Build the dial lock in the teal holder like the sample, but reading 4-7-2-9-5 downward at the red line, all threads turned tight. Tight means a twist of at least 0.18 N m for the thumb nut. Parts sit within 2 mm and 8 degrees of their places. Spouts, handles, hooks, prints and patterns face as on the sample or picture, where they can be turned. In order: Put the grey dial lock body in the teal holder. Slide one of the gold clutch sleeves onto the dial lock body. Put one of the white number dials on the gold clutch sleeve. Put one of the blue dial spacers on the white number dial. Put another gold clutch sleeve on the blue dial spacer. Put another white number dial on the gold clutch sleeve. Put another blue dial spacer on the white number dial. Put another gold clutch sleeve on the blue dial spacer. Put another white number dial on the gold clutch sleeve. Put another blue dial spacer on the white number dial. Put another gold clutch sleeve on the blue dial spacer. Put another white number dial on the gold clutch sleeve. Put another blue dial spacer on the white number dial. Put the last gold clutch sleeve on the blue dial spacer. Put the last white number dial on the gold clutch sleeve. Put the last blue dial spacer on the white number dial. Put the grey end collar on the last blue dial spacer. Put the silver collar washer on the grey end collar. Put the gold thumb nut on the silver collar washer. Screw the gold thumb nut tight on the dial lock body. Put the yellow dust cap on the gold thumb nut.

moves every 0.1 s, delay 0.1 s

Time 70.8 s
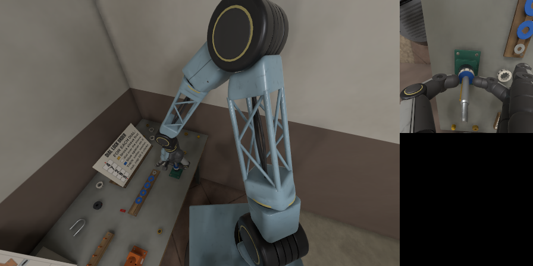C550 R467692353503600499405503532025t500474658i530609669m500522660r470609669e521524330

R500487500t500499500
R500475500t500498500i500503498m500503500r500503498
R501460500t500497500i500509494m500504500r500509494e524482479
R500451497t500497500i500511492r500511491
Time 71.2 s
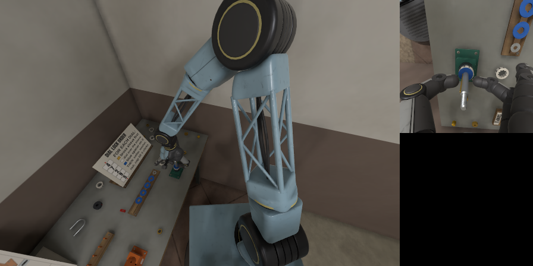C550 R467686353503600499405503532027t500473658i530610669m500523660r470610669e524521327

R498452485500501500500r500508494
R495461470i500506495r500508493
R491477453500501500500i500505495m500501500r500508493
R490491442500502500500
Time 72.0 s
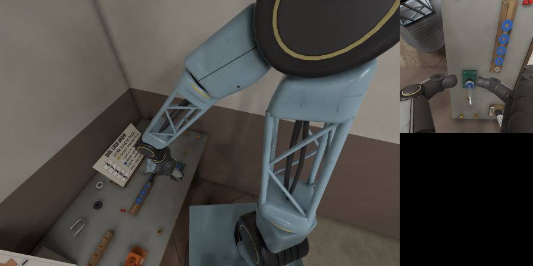C550 R462666323502600502407501536034t500470658i530620661m500527660r470625657e530507297

R490508441500503501500i500503497e489499490
R492511446500503501500e486502499
R492517451500502501500i500505496e480507511
R492524454500502500500i500505496e472513522
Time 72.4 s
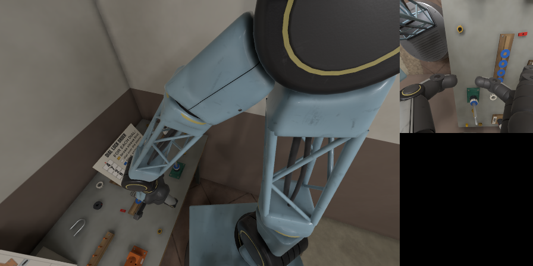C550 R457669299501600504408499540034t500470658i530620661m500527660r470625657e525506291

R492530458500502500500e463518529
R494536465500502501500e454523530
R496541472500502501500e448526526
R498541482500502501500i500501499e450526515
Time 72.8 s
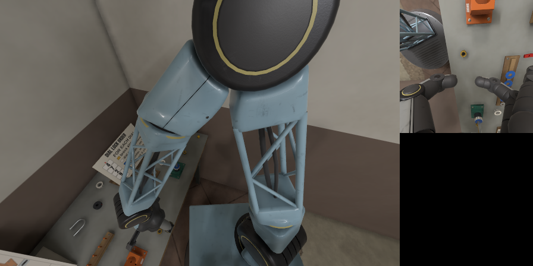C550 R454680282501600506409498542034t500470658i530624658m500527660r470625657e510513301

R498536490e458521503
R500526496500501501500e470514497
R501517499e481509496
R501508500
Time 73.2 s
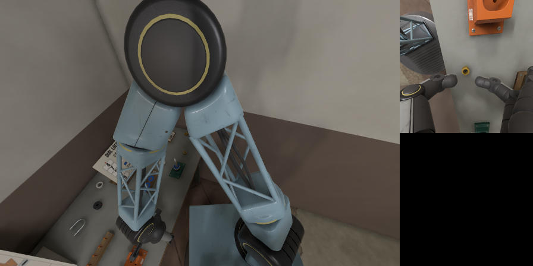C550 R453695276500600506410498544034t500470658i530625657m500527660r470625657e492522305

R500502500
hold
hold
hold
R500502500498518501500t500501500m500499500
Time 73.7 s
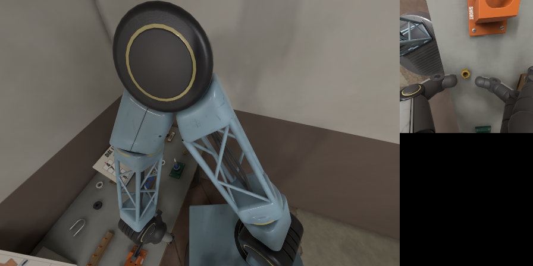C550 R453698276500600506410497544034t500470658i530625657m500527660r470625657e489523304

R500505501496532503500t500505500m500496500
R500508501497528503500
R501509500499514501500m500495500
R500508500t500503500m500495500
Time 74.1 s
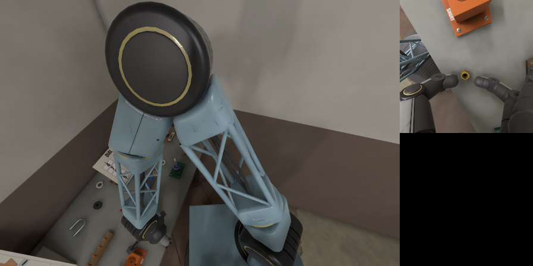C550 R453699276498600502429497570029t500473658i530625657m500525660r470625657e488523301

R500506500t500503500
R500503500
Rt500500499i500499501r500499500
R500500500t500501499i500496503m500495499r500496503
